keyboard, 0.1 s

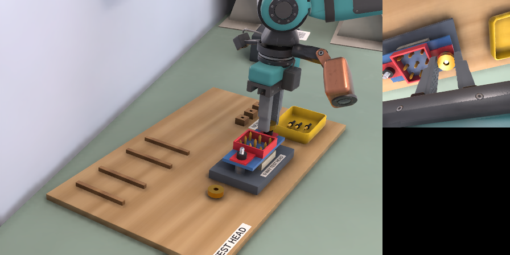R 166 488 975, 0 100 0, 57 0 82, 25. Camera 575, 2 46 89, 100 -5 0

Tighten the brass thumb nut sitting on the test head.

> s1 e1 x25
